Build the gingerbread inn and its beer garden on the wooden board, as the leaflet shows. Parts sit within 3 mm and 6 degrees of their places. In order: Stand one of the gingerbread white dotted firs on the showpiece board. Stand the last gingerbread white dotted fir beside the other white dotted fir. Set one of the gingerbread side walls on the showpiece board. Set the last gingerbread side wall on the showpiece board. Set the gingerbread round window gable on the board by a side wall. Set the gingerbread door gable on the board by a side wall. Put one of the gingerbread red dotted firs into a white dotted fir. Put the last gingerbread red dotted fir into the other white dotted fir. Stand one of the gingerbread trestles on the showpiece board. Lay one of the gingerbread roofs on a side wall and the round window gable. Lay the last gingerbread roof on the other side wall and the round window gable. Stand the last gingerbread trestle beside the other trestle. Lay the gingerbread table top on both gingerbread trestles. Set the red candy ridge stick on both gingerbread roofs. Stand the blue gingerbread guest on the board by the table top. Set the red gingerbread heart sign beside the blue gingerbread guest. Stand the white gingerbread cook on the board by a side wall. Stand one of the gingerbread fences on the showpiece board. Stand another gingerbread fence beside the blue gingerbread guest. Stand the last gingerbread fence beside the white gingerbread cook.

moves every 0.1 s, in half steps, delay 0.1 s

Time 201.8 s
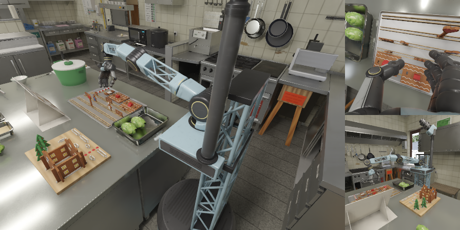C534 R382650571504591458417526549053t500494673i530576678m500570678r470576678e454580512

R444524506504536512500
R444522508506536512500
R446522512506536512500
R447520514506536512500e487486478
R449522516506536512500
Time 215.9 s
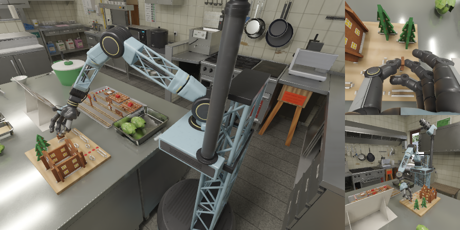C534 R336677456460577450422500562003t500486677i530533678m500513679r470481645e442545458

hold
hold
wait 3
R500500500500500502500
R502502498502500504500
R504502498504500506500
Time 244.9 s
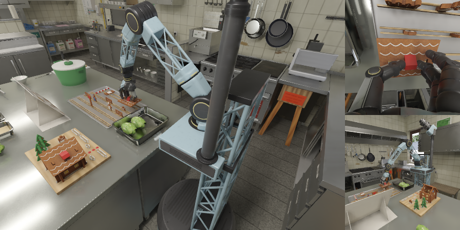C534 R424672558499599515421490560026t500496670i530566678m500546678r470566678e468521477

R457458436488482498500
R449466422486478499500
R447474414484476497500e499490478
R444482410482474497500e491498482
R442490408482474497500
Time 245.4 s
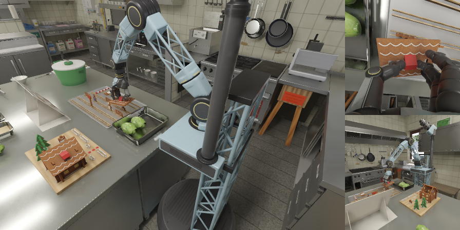C534 R412663540499600505411497546026t500497670i530566678m500546678r470566678e470516471

R446494410482476499500
R446496408480474499500
R446496408480474497500
R448496408482474497500
R450496406480472499500
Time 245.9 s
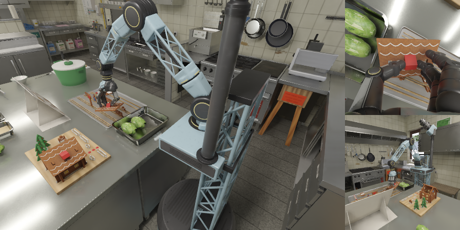C534 R398661514503599488403505523026t500497670i530566678m500546678r470566678e467518469

R450496406480472499500
R450496408480474497500
R450494406480472497500e470528493
R452492406480472499500e468530491
R452492404478472497500
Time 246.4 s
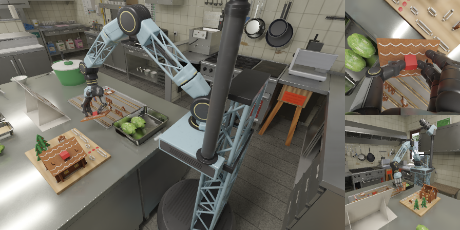C534 R384660488511596473401510495026t500497670i530566678m500546678r470566678e461524467

R452490406478472497500
R452490406478470497500
R454486406478470497500
R452486408478470497500
R454486410478470497500
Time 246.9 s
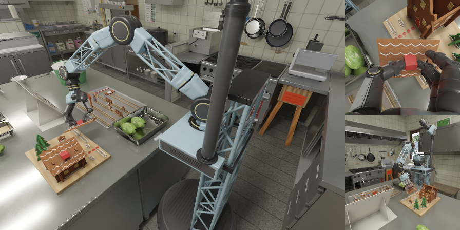C534 R372657461524588460407509465026t500497670i530566678m500546678r470566678e451534465

R456486412478470497500
R457486414478470497500
R457486418478470497500e453572474
R459486422478472497500e453576468
R461488425480472497500
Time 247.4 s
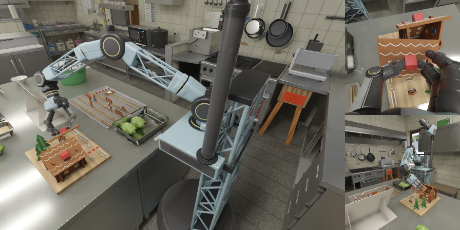C534 R360652437540578452421502438026t500497670i530566678m500546678r470566678e438551460

R468496439484476499500
R474506453486482499500
R489514472
R502520490
R506512498
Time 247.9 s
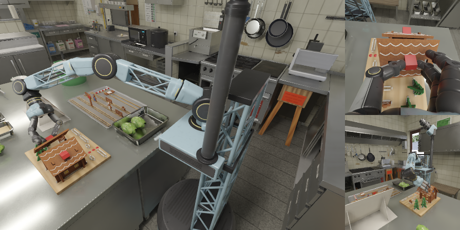C534 R353652422550571451435495424026t500497670i530566678m500546678r470566678e429570452

hold
hold
hold
hold
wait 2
R502500502496502500500
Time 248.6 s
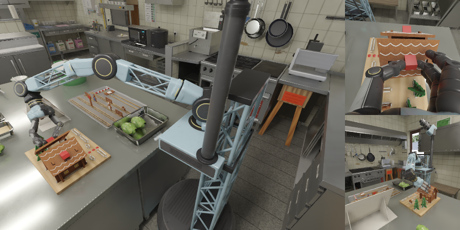C534 R353654421550571451434495425026t500497670i530566678m500546678r470566678e429570453

R504500500494504500500
R504502500494506500500
R506504500492506502500
R508506500492506502500
R510506500494504502500
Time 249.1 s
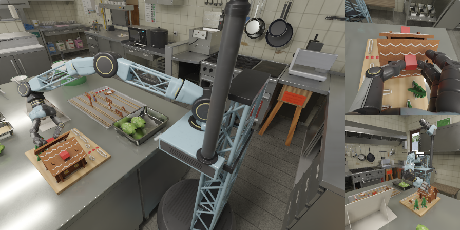C534 R354655421548569446432491428026t500497670i530566678m500546678r470566678e430568456

R510508494
R510510494498502500500
R506506498
R502502502500500500500
hold
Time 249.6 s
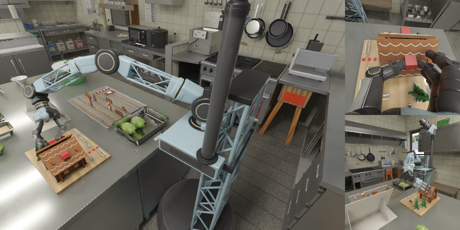C534 R356657420546567442430488430026t500497670i530566678m500546678r470566678e431566458

hold
hold
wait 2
R504502498
R506506498498502500500
R506506496
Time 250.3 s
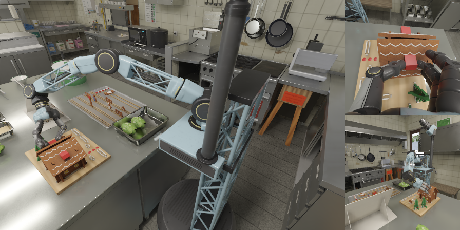C534 R356658420546568443430488429026t500497670i530566678m500546678r470566678e431566458

R506506498
hold
hold
R500498500
hold
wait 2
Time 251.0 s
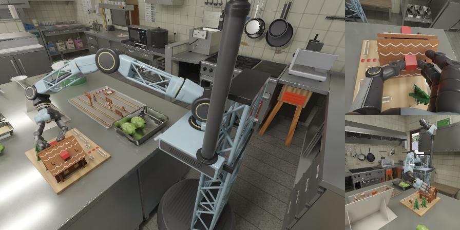C534 R357659419546567442429488430026t500497670i530566678m500546678r470566678e432565458

Rt500495505m500514500
Rt500496504
Rt500496504m500514500
R502502500t500494504
Rt500492505m500499500
Rt500490505m500496500
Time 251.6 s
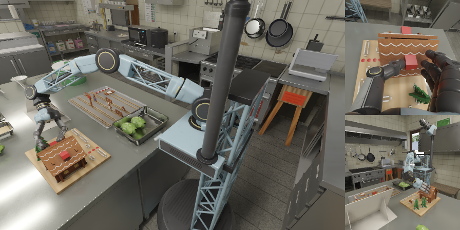C534 R357658419546567442429487430042t500495673i530566678m500561679r470566678e432565458

Rt500488505
Rt500488504
Rt500488503
Rm500499500
Rt500490502
Rt500492502
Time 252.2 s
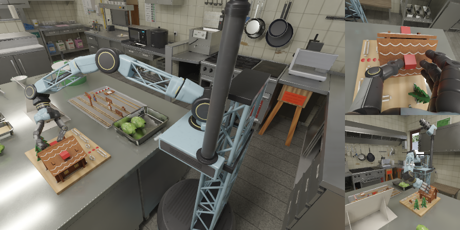C534 R357658419545567442429487430043t500491673i530566678m500557679r470566678e432565458

R504502500t500494503
R498494508t500499502
R495480516t500504501
R499462524504504500500
R507452530508510502500t500505498
R518474543514518503500
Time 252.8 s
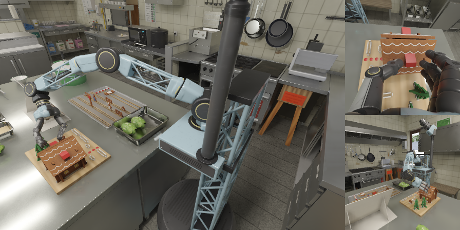C534 R356654423545568442429488431042t500491674i530566678m500557679r470566678e433563459

R526506557520526503500
R531524565522530503500
R533528567522530505500
R533530571522530505500
R533530573522530505500
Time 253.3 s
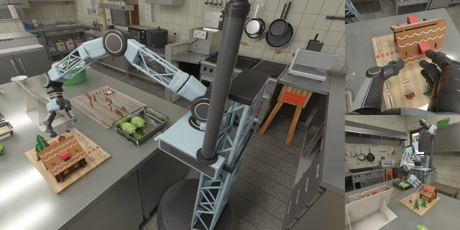C534 R363655438529579446415496448039t500494673i530566678m500556679r470566678e443545465

R535530575524530505500e536448497
R537528577524528505500e534452493
R537526577524528503500
R537526583524530503500
R539526585524530505500
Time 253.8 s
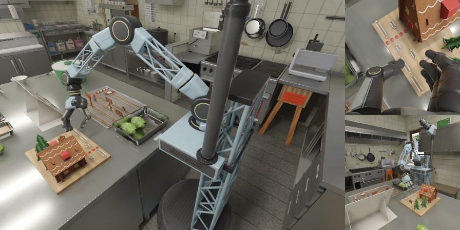C534 R372664459512590458403501474039t500494673i530566678m500556679r470566678e453532466

R541524584524528505500
R543522586524528503500
R544520588524530503500
R546518588524530503500
R548516590524528505500e513480485
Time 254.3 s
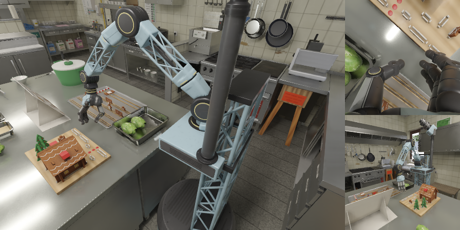C534 R382671483499597476400500503039t500494673i530566678m500556679r470566678e460524466

R550516590524528505500
R552514590524528503500
R554512590522528503500
R554512590522528503500
R556510590522528503500
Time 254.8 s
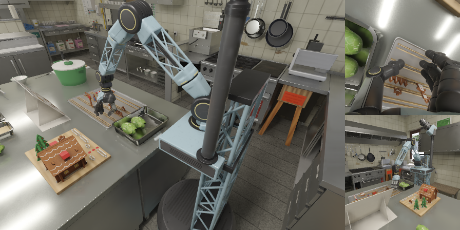C534 R396675509491600498405492529039t500494673i530566678m500556679r470566678e464519464

R555508586524528503500
R557508584522528501500
R555508580520526501500
R547510568518520501500
R538514553516516501500
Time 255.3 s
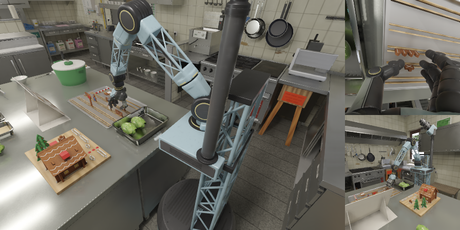C534 R411677533491598520416482551039t500494673i530566678m500556679r470566678e463519463

R525518533510512502500
R513518518506506500500
R506510508
hold
hold
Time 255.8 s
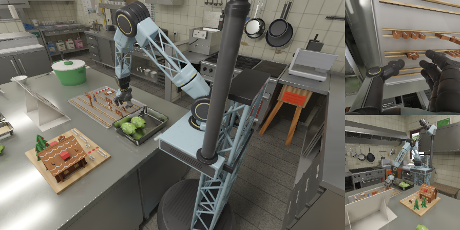C534 R417681542492596528421477557039t500494673i530566678m500556679r470566678e461522463

R500502500t500514491i500505500m500510499r500504500
hold
Ri500505500m500509499r500504500
Ri500504500m500506500r500503500
Ri500504500r500503500
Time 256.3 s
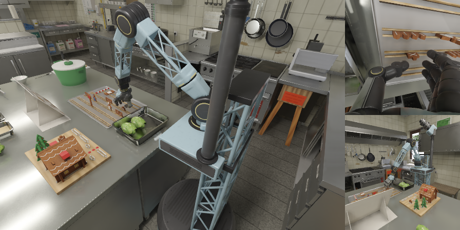C534 R417681542492596528421477557036t500506665i530571678m500565678r470570678e460522463

Rt500501499i500504500m500503500r500503500
Ri500504500m500504500r500503500
Ri500504500r500503500
Ri500504500
Ri500504499m500503500r500503500
Ri500504499
Rm500503500r500503500
Ri500502500m500503500r500503500
hold
Rm500503500r500503500
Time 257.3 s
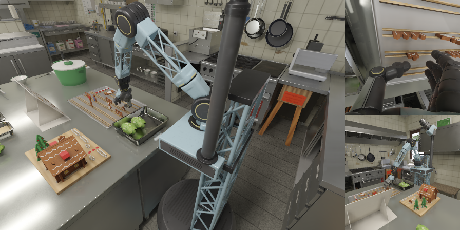C534 R417681542492596528421477557045t500508664i530582678m500576678r470579678e460522463

Rr500503500
Rm500503500
Rr500502500
R500506502m500503500
R500516502m500503500
R498532502
R498540502t500500499m500502500
R500540502
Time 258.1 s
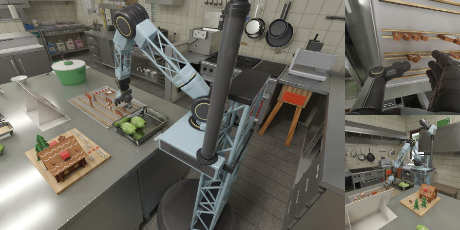C534 R417685542492596528421477557050t500508663i530582678m500581678r470583678e459525465

R500532502
R496518504
R492508506
R494502504
Rt500500502
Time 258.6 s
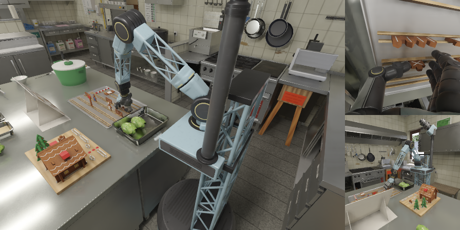C534 R416692543492596528421477557051t500508662i530582678m500583678r470583678e455530468

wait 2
Rt500499503
Rt500498502m500494501
Rt500497502m500492502
Rt500495502
Rt500494502m500494501
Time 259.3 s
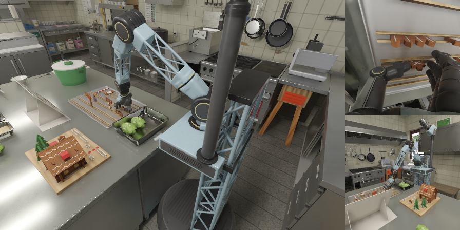C534 R416692543492596528421476557045t500509664i530582678m500577679r470583678e456530468

Rt500493503
Rt500493503m500497500
Rm500497500
Rt500496504m500497500
Rt500499503m500497500
Rt500502501m500497499
Rt500501501
R498504498500500500500m500497500
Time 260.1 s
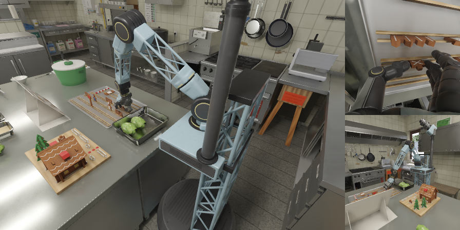C534 R416692543492596528421476557038t500507665i530582678m500568679r470583678e456529468

Rm500496500
hold
Rm500497499
Rm500497499
Rm500497499
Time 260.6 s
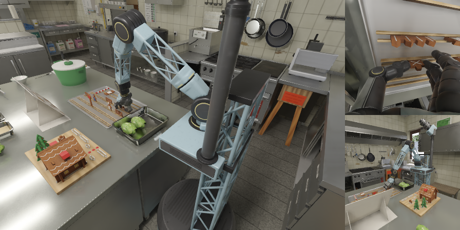C534 R416692543492595529421476557034t500507665i530582678m500565679r470583678e455530468

Rm500495500
Rm500493500
R498496500m500491500
R498486498m500490500
R496468496500498500500m500490500
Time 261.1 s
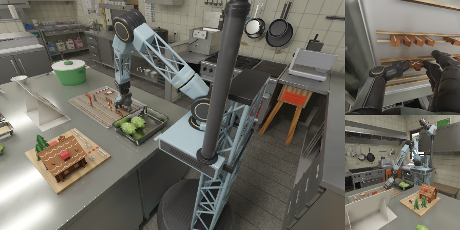C534 R416691543492595529421476557033t500506666i530582678m500562678r470583678e456529468

R494450492500496500500e515472469
R489452486500494498500t500502500e513474469
R487466484500492498500e511480478
R490482490500494500500t500502500m500492501
Rt500502500m500493501
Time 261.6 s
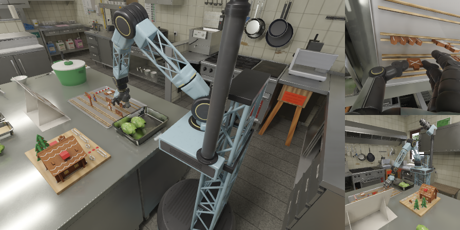C534 R414681540491595528418477553033t500504668i530582678m500561678r470583678e459523462

Rt500502500
R500500500
hold
R494494492500496500500
R485488483500490498500
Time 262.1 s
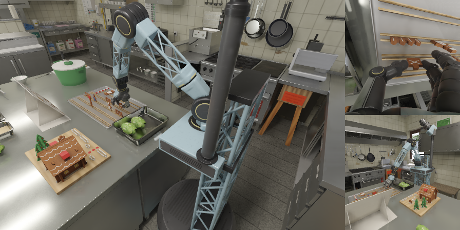C534 R413680540491595528418476552034t500503669i530582678m500560678r470583678e460523461

R471482467500482498500
R454480450500472498500
R446484438500466498500
R443490432500466498500
R443498430500466498500
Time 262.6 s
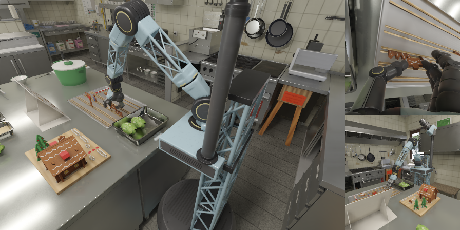C534 R402676527486596526408478531034t500503669i530582678m500560678r470583678e461519457

R443500428500464498500
R445502430500464498500
R445502430500464498500
R445502428498464498500
R445502428498464498500
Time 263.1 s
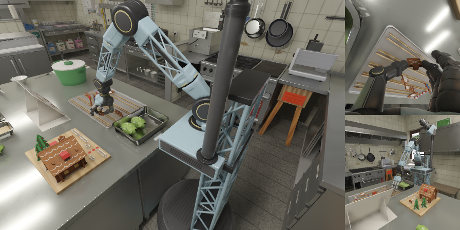C534 R387676508481596520402481498034t500503669i530582678m500560678r470583678e460519453

R447502430500464500500
R447504428500464500500e490508490
R449504426500464498500
R449502426500464498500
R451500428498464498500
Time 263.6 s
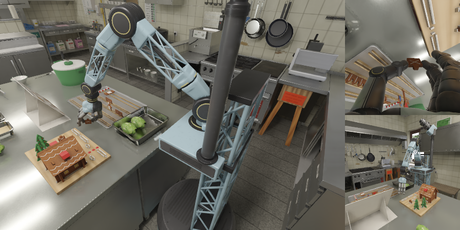C534 R372677487477596513408483465034t500503669i530582678m500560678r470583678e458521450

R453502428498464498500
R453504426500464500500
R453502426500464500500
R455502428500464498500
R459504432498466498500
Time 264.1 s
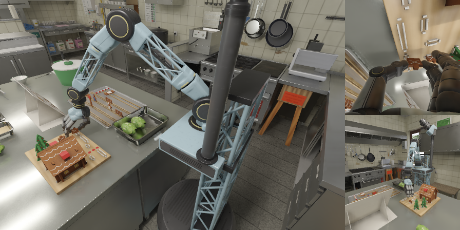C534 R359678467476597505425485436034t500503669i530582678m500560678r470583678e454525449

R464510437498470500500
R470516451500476500500
R481522469500484500500
R489522484498492500500
R498514496
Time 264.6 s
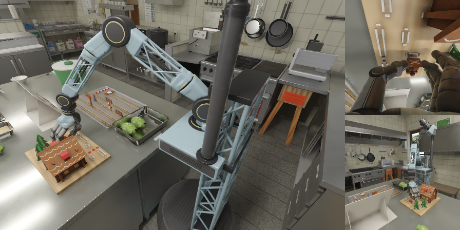C534 R351682453477597499441486420034t500503669i530582678m500560678r470583678e449531449

R502506500
hold
hold
hold
hold
hold
